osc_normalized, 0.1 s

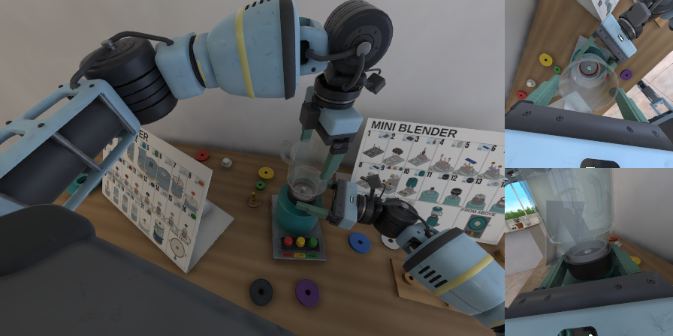R 514 15 142, -2 100 0, 100 2 1, 79. L 514 19 275, 0 0 -100, -85 -53 0, 101. Base. Head 22 48. Camera 191 29 559, 62 25 -74, 37 -93 0

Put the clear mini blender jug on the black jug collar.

[0.000, 0.000, 0.000, 0.000, 0.000, 0.000, -0.31, 0.000, 0.000, 0.000, 0.000, 0.000, 0.000, -1.00, 0.000, 0.000, 0.000, 0.000, 0.000]
